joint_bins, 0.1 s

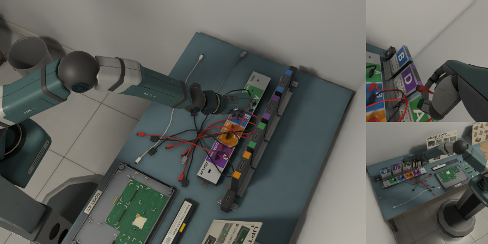R joints 57 57 81 -11 -5, 470 -614 199, 11 -27 -96, 58 -77 28, 3, tips 18 33 107, 18 57 109, 6 45 63. Torso joints 768. Base. Camera -166 -761 1431, 38 23 -89, 39 -92 -7

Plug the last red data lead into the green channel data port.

128 129 125 129 115 0 128 128 128 128 128 128 128 128 128 128 128 128 128
